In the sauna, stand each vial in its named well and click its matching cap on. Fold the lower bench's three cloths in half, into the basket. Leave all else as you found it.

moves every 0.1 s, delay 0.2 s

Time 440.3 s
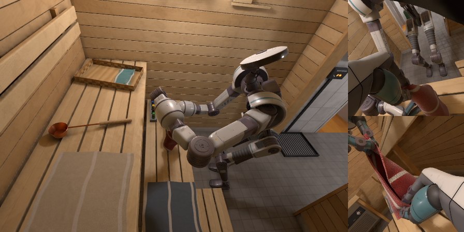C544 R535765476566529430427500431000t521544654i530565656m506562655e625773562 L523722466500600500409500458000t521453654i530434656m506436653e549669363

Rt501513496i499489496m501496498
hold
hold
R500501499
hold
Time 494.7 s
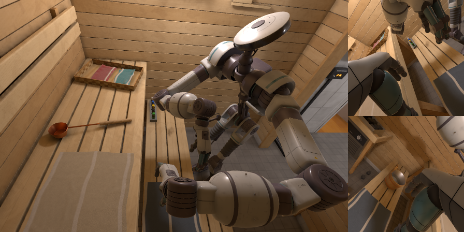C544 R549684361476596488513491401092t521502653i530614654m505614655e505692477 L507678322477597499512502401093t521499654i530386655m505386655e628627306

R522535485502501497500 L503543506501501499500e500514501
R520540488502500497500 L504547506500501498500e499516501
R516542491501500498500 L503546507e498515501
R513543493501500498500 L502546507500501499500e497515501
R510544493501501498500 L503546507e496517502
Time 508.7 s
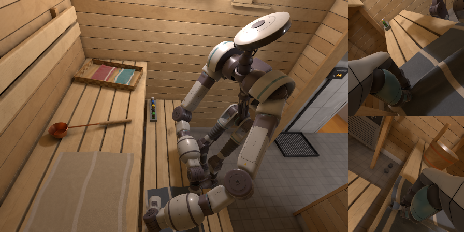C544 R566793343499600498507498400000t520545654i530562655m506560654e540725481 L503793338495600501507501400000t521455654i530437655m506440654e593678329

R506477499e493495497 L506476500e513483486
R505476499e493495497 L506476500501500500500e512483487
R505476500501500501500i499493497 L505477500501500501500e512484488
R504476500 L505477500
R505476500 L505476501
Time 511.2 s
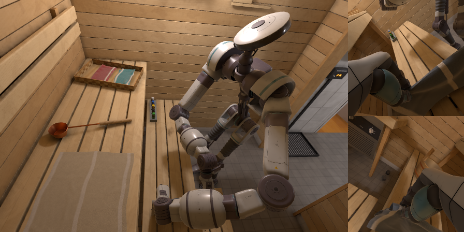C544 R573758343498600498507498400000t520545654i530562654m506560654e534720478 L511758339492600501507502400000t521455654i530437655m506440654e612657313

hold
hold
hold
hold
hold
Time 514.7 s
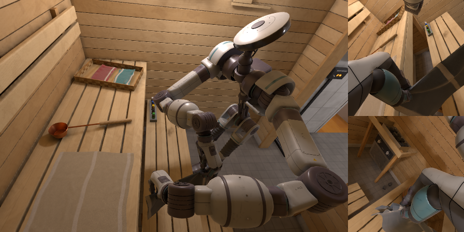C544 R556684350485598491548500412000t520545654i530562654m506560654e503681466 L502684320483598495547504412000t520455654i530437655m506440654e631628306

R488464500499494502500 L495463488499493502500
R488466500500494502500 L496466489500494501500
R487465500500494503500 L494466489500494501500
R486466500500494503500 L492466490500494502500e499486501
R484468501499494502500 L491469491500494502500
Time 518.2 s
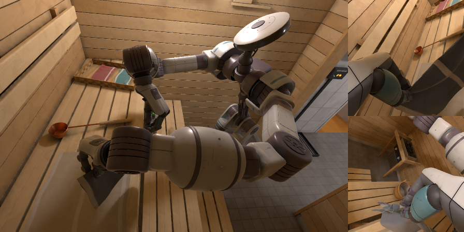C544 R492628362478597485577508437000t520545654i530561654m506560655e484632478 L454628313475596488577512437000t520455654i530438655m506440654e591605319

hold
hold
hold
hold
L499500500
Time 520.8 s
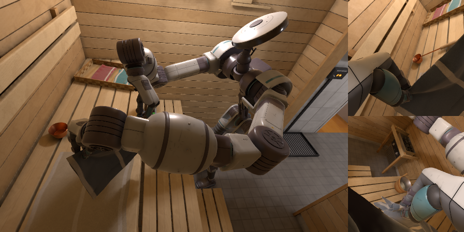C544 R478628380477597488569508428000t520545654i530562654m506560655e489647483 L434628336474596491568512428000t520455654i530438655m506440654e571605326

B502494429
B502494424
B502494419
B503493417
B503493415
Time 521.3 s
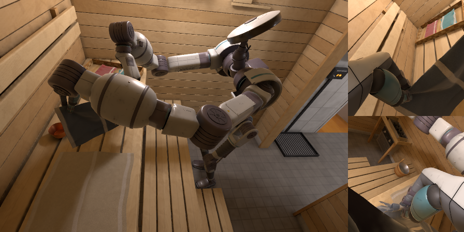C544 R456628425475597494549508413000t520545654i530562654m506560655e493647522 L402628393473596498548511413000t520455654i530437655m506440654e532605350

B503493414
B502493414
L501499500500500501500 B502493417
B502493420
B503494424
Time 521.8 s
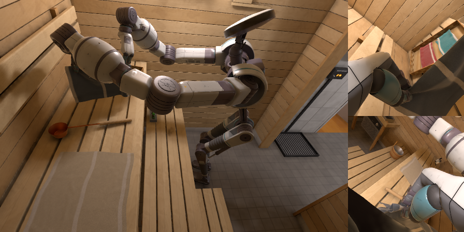C544 R445628484474597502521508402000t520545654i530562654m506560655e510647565 L384629470474596506520511403000t520455654i530437655m506440654e495605389

L501500499 B502494430
B502495436
B502495444
R501499499501500500500 B502496451
B501497461
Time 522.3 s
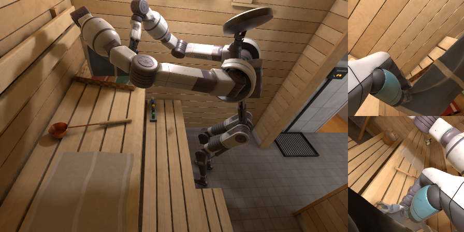C544 R450628532475597508496507400000t520545654i530562654m506560655e532647594 L387629533476596512495511401000t520455654i530437655m506440654e475605427

B501498470
B501498480
B501499490
hold
hold
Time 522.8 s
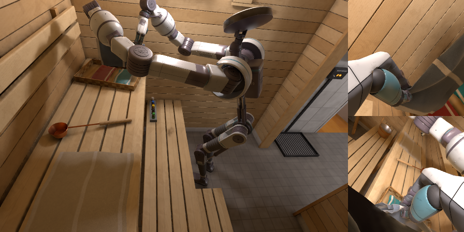C544 R455628550476597511487508401000t520545654i530562654m506560655e543647604 L393628557477596514486511402000t520455654i530437655m506440654e470605443

hold
hold
hold
hold
hold
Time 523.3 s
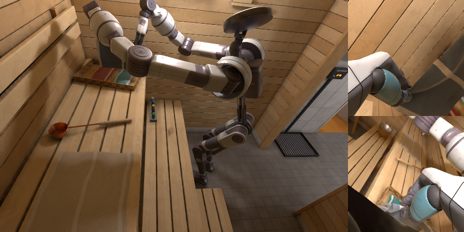C544 R455628549476597511487508401000t520545654i530562654m506560655e543647604 L393628556477596515486512402000t520455654i530437655m506440654e470605443

hold
R500500499
hold
hold
hold
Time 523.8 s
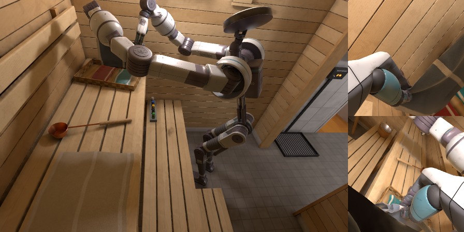C544 R455628549476597511487508401000t520545654i530562654m506560655e543647604 L393628556477596515486512402000t520455654i530437655m506440654e470605443

hold
hold
hold
hold
hold
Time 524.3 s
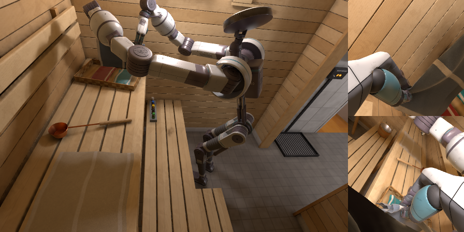C544 R455628549476597511487508401000t520545654i530562654m506560655e543647604 L393628557477596515486512402000t520455654i530437655m506440654e470605443

hold
hold
hold
hold
hold
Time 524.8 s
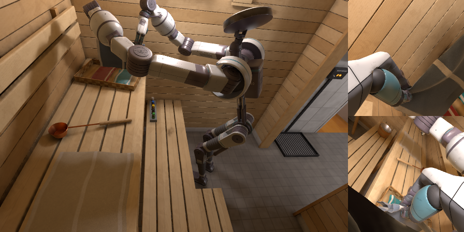C544 R455628550476597511487508401000t520545654i530562654m506560655e543647604 L393628557477596515486512402000t520455654i530437655m506440654e470605443

hold
hold
hold
hold
hold
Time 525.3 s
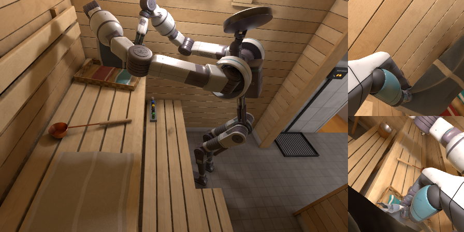C544 R455628550476597511487508401000t520545654i530562654m506560655e543647604 L393628557477596515486512402000t520455654i530437655m506440654e470605443

hold
hold
hold
hold
hold
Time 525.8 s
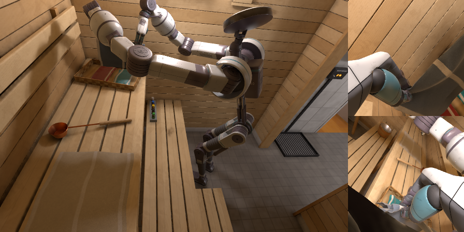C544 R455628550476597511487508401000t520545654i530562654m506560655e543647604 L393628557477596515486512402000t520455654i530437655m506440654e470605443

hold
hold
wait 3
R498501501500501500500e501496503 L498501501
R494502503501503500500e502492506 L494502502501500500500
R489504505502505500500e503486510 L489504505502500500500
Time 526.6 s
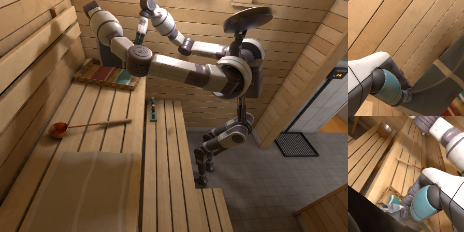C544 R455628550477597511486508401000t520545654i530562654m506560655e543646605 L393629557477596515486512402000t520455654i530437655m506440654e470605443

R484507506502507500500e504483511 L484507507502501499500
R481507508502509500500e504479511 L481508508503501499500
R480507508502510500500e504479510 L481508509503501500500
R482509509502510500500e503481509 L482510509503500500500
R483511510503509500500e502488505 L483511510503500500500
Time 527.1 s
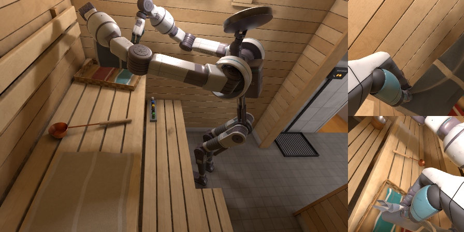C544 R447631553480596518474512404000t520545654i530562654m506560655e545637609 L385631560478596519485516403000t520455654i530437655m506440654e469608452

R485513513503507500500 L485512512503501500500
R487516514503505499500 L487516514503501500500
R488518515502504499500 L488518516503500500500
R489516514502503500500 L489515515503500501500
R493512511502502500500 L493512511
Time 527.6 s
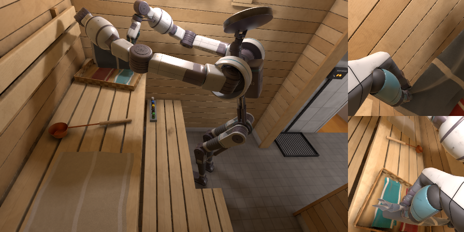C544 R440639560484595525463518409000t520545654i530562654m506560655e545635610 L378638567479595525484522404000t520455654i530437655m506440654e469613465

R497506506 L497506506
R499501502 L499502502
hold
hold
L500500500
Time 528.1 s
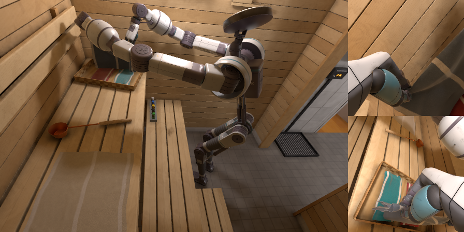C544 R438642563484595527461519410000t520545654i530562654m506560655e545635610 L376642570478594526483523404000t520455654i530437655m506440654e469615470

R500501500
hold
hold
hold
hold
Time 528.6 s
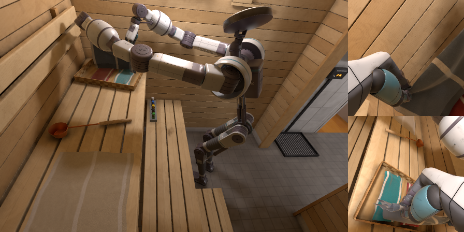C544 R438642563484595527461519410000t520545654i530562654m506560655e545636610 L376642570478594526483523404000t520455654i530437655m506440654e469615470

hold
R500504500501501500500 L500504500501500500500
R500508499 L500509499502501499500
R500516498502500499500 L499516498502501499500
R499520497503500499500 L499520498503501500500
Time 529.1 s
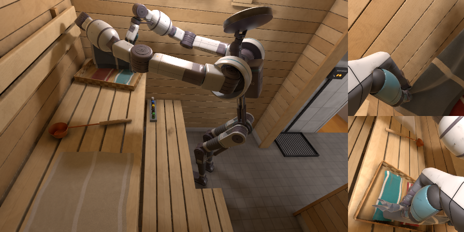C544 R438644563485595528460520410000t520545654i530562654m506560655e545636610 L376644570479594527483524404000t520455654i530437655m506440654e469616469

R499523495503501499500 L499522496503501500500
R499521492502501499500 L499522491503500500500e497513483
R499518487 L499518487502500500500
R499516484501500500500 L499516484
R499517482 L499516482501501499500
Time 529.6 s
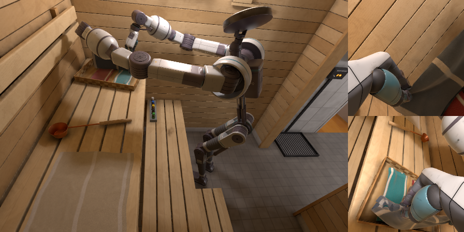C544 R437654560487594532460524412000t520545654i530562654m506560655e545641609 L375654567479593531482528406000t520455654i530437655m506440654e468623462

R498516482501500500500 L498516482
R498515482 L497516481501500500500
R498515481501500500500 L498516482501500500500
R498515481e496504493 L498515481
R498515481 L498515482
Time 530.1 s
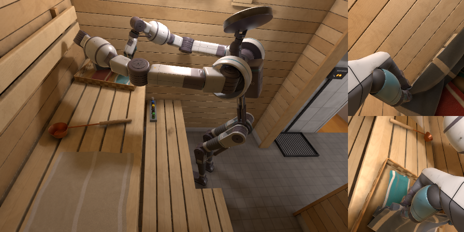C544 R436662551487593533460526412000t520545654i530562654m506560655e543645605 L374662558480592533482529406000t520455654i530437655m506440654e468628453

R498516482500500499500 L497515481501500500500
R498516482 L498515482e501507484
R498515481501499500500 L498516481e501506485
R499515482501498500500 L498515481e501506486
R499514481500498500500 L499515482
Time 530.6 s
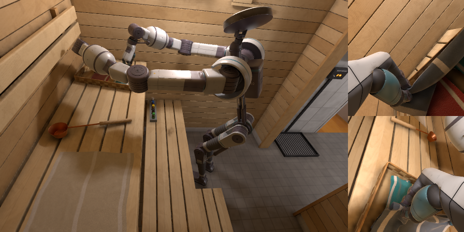C544 R435670541487593534460527412000t520545654i530562654m506560655e541648600 L373670548480592534482530406000t520455654i530437655m506440654e468633446

R499516482499498500500 L499516481
R498515481500497501500e497500494 L498515482
R498515482500497500500e497492497 L498515482
R498514482500497500500e497487498 L498515481
R499516482499497500500e497489498 L498516481
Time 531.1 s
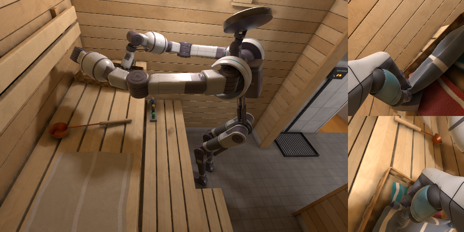C544 R434678532486593534464527411000t520545654i530562654m506560655e539649596 L372678539480592534482530406000t520455654i530437655m506440654e469637439

R499515481e496488497 L498515482
R499514482500498500500e496489496 L498515482
R499511487500498500500e496490497 L498512486
R499506492e498492499 L499507492
R500502497499499500500e499495500
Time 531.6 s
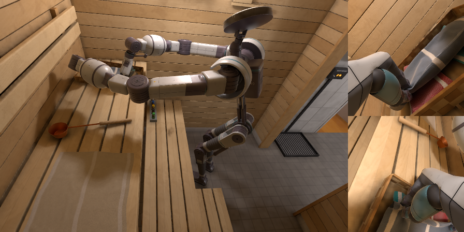C544 R433685523485593534468528409000t520545654i530562654m506560655e537643594 L371685530480592534482530406000t520455654i530437655m506440654e470641434

L500500500
hold
hold
hold
hold
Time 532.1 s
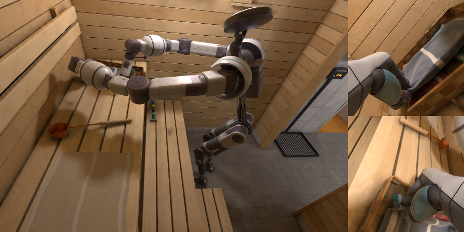C544 R433686522484593533469527409000t520545654i530562654m506560655e537642594 L371686529480592534482530406000t520455654i530437655m506440654e470641434

R499500500
R499500499 L500499499
hold
L500500499
hold
hold
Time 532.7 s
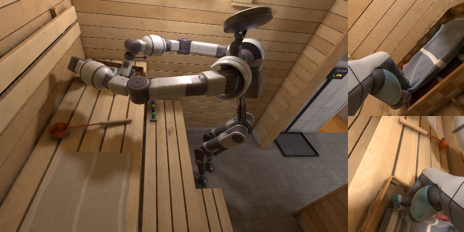C544 R433686522484593533469527409000t520545654i530562654m506560655e536642594 L371686529480592534482530406000t520455654i530437655m506440654e470641434

hold
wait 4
Rt502511497i499496499m500500499 Lt502489497i499506498m500500499
Rt502501498i500508501m499511500e500494502 Lt501499498i500491501m500489500
Rt502489499i500520500m499520500 L500499500t501511499i500482501m500480500
Rt502485499i500523500m500525501 Lt501516500i500478500m500476502
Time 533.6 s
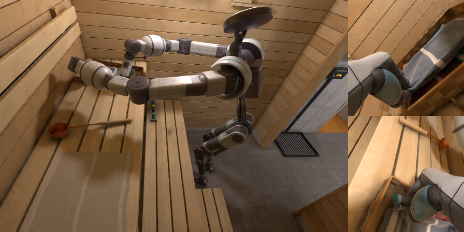C544 R433686522484593533469527409000t520545654i530562655m506561654e536641594 L371686529480592534482530406000t520455654i530437655m506439654e470641434

Rt500485500i500519498m500515500 Lt500515500i500482499m500485500
Rt500493500m500510500 Li500490499m500492500
Ri500503500m500506500 Li500497499
Rm500505500
Rm501504500
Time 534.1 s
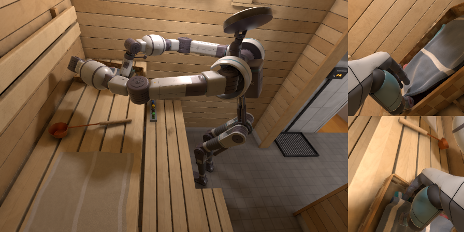C544 R433686522484593533469527409034t521530653i530586654m506584654e536640594 L371685529480592534482530406035t521470653i530414655m506415655e470641434

Rm501503501
Re500495500
R500500499
R500499499e499489501 L500499499
Re499488502
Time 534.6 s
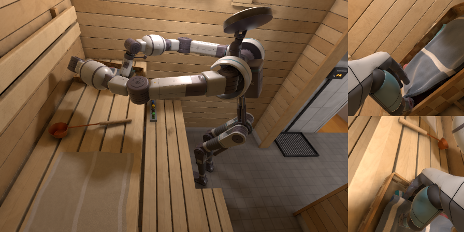C544 R433686522484593532468526409036t521530653i530586655m506588655e536639595 L371685529480592534482530406036t521471653i530414654m506414655e470640434

R500499500m500501500e500487502 L500499499
Re500489501 L500498500
R501499500m499500500e500488501
R501499500m499498500e500489501
Rm500498500e500491501 L500499500
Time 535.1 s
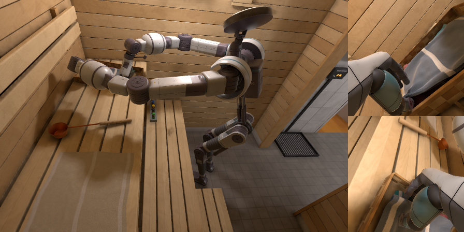C544 R433685522484593533469527409037t521530653i530586655m506588655e536633595 L371685529480592534482530406036t521471653i530414654m506414655e470640433

hold
hold
hold
hold
hold
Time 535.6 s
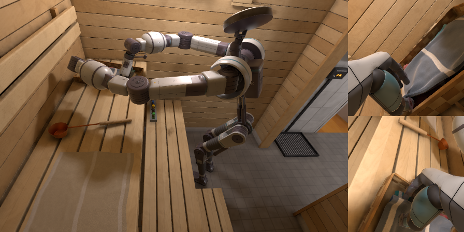C544 R433685522484593533469527409036t521530653i530586655m506586655e536631596 L371685529480592534482530406036t521471653i530414654m506414655e470640433

R500498499 L501498499
R501494498 L501494497
R502487495 L502487495
R504481493 L504481493
R504477491 L506476492
R504475491e499477498 L506475491
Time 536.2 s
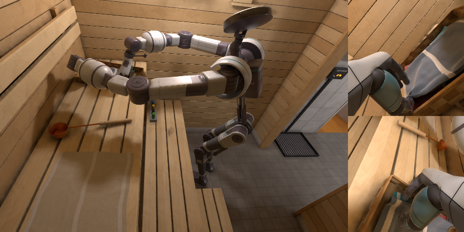C544 R434680520484593533469527409036t521530653i530586655m506586655e536629595 L372680527480592534482530406036t521471653i530414654m506414655e470639430

R504474491e500468498 L505474491e502487487
R504473493e500471498 L505474491e502486489
R504473493e500480497 L504473492e502487491
R505475493 L504475493e501489492
R504474493 L503474494e502490493
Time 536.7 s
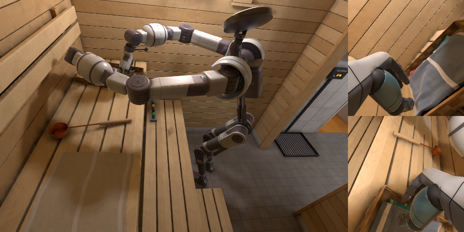C544 R436667516484593533469527409036t521530653i530586655m506586655e536617594 L374667522480592534482530406036t521471653i530414654m506414655e471633424

R504474493 L503473493e501489494
R504473493 L504473493e501488494
R504477493e501480496 L504477493e501490495
R503482495e502478496 L502482495e501492497
R502488497e502481497 L501488497
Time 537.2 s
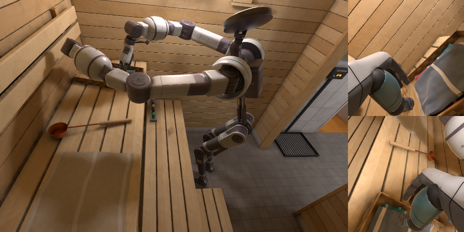C544 R438654512484593533469527409036t521530653i530586655m506586655e536609592 L376654519480592534482530406036t521471653i530414654m506414655e472627420

R500495499e501490498
hold
hold
hold
R501498502500501500500 L501497499
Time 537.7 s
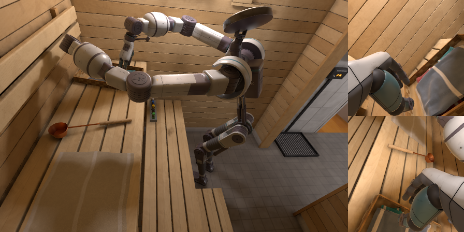C544 R438651511484593533469527409036t521530653i530586655m506586655e537604591 L376651518480592534482530406036t521471653i530414654m506414655e472626420

R501496506 L502494499
R501492512501502500500 L504490498
R501489517502503499500 L505488497
R500487520503503499500 L505485496
R501487521503503499500 L505485496
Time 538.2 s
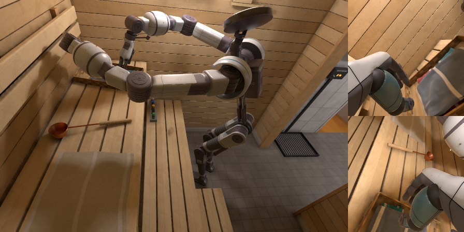C544 R439648515485593535466528410036t521530653i530586655m506586655e538602593 L378647517480592534482530406036t521471653i530414654m506414655e473625418

R501487521502503499500 L505485496
R500486522502503499500 L505484496
R500486522503503499500e507488506 L506483496
R501486521503504499500e506485504 L505484496
R501487519503504499500 L505485496
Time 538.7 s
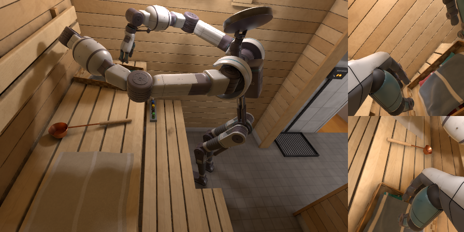C544 R439641527489591539462533413036t521530653i530586655m506586655e541597596 L380639515480592534482530406036t521471653i530414654m506414655e474622416

R500489517 L504487496
R500492513502502500500 L503491498e501493497
R500496508 L502495499
R500499504 L501498500
hold
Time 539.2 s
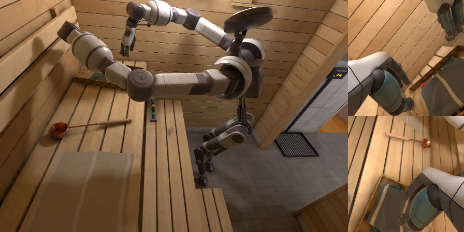C544 R440636534491590543459536416036t521530653i530586655m506586655e543593598 L382634514480592534482530406036t521471653i530414654m506414655e474619414

hold
hold
R501499498t500496500i500504500m500504500 L502499497t500503500i500496500m500496500
R503499495t500493500i500507500m500507500 L505499493500499500500t500507500i500493500m500493500
R506498491499501500500t500490500i500510500m500510500 L509498486500497500500t500510500i500490500m500490500
R508498487t500489500i500511500m500511500 L513498480500496500500t500511500i500489500m500490500
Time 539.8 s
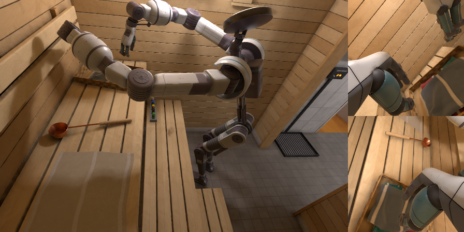C544 R440636535492590543458536416040t521528653i530588655m506588655e543593598 L383633513480592534482530406040t521472653i530412654m506412655e475619412

R509497486499501500500t500488500i500511500m500511500 L515497477501496500500t500511500i500489500m500489500
R509497485500501500500t500488500i500511500m500511500 L515497477501496500500t500511500i500489500m500489500
R509497486500502500500t500488500i500511500m500511500 L514497478500496500500t500512500i500489500m500489500
R509497487499501500500t500489500i500511500m500511500e502493499 L514498479500496499500t501512500i500489500m500489500e515498473
R509497487499501500500t500489500i500511500m500511500 L514498479500496499500t501512500i500489500m500489500
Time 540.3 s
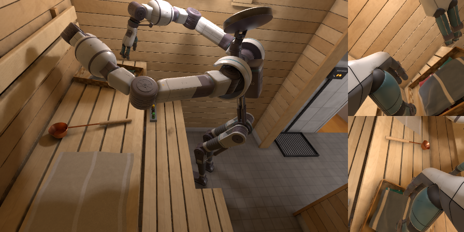C544 R444635528492590542457535417074t521511653i530605655m506605655e543592598 L389632503477592533489531406073t521488653i530395655m506395655e482621397

R509497487499501500500t500489500i500511500m500511500 L515497478500496500500t500511500i500489500m500489500
R509497486499502500500t500489500i500511500m500511500 L515497478500496500500t500511500i500489500m500489500
R508498486t500489499i500509499m500511499 L515498478500496499500t500510499i500493500m500489499
R508498486499501501500t500492499i500507499m500509500 L514498478500496499500t500509499i500495500m500491500
R508498487 L514498478500496500500i500495499
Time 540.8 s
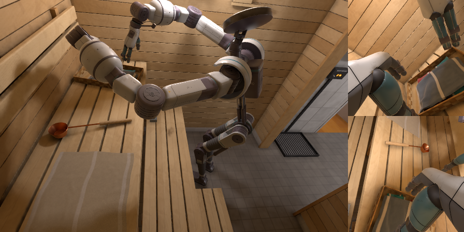C544 R449633521493591541454534418110t521493653i530624655m506623655e543589597 L397631492475592531496531405110t521507653i530376655m505377655e490621384

R509497487499501500500m500502500 L514497479500496500500
R509497486 L515497479500496500500
R509497486499502500500e500493496 L514497478500495500500
R509497486e500493496 L514498478500495499500
R509496486e500494496 L514497479500496499500
